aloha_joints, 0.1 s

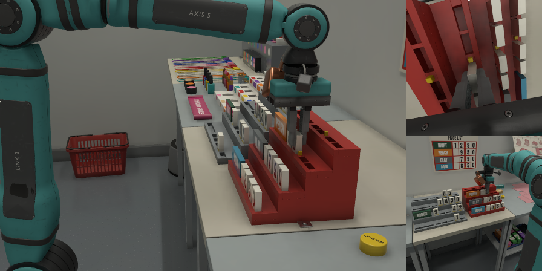R joints -8 -2 100 0 82 -99, 632 84 132, 0 0 -100, -95 -30 0, 11. Camera 624 -823 432, -19 93 -31, 98 20 -1
[-0.147, -0.034, 1.738, -0.003, 1.435, -1.732, 0.10]

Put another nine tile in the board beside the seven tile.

[-0.148, -0.034, 1.739, -0.003, 1.436, -1.731, 0.23]
